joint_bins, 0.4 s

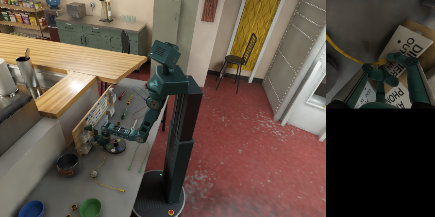R joints 27 9 87 1 -90 -2, 500 -211 42, 66 -30 -69, 62 -30 72, 38, tips 0 29 106, 23 13 152, -23 13 152. Torso joints 704. Base. Camera 322 937 1269, -23 -76 -61, -97 23 8

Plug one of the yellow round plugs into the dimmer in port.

129 118 156 128 110 128 76 128 128 128 131 129 128 127 128 129 128 128 128 128
